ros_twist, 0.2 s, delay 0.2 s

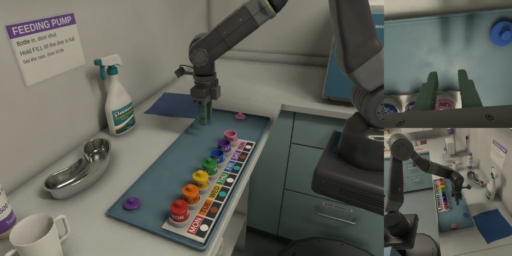R 506 153 951, -1 1 -100, 15 -99 -1, 27. Camera 72 831 1371, 51 -71 -49, -83 -56 -5

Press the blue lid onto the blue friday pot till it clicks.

twist: {linear: {x: 0.096, y: -0.143, z: -0.031}, angular: {x: 0.00, y: 0.00, z: 0.00}}
gripper: {position: 0.027}
